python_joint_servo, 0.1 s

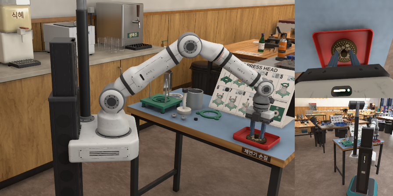R joints 8 47 76 0 57 -50, 701 -92 31, -1 0 -100, 67 -74 0, 35. Torso joints 392. Base. Camera 49 -1415 656, 11 94 -32, 99 -11 3
arm.servo_j([0.142, 0.823, 1.329, -0.002, 0.995, -0.875])
arm.gripper.move(0.035)
torso.move(0.392)
base.move(0.000, 0.000, 0.000)

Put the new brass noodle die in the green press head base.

arm.servo_j([0.141, 0.811, 1.327, -0.002, 1.009, -0.874])
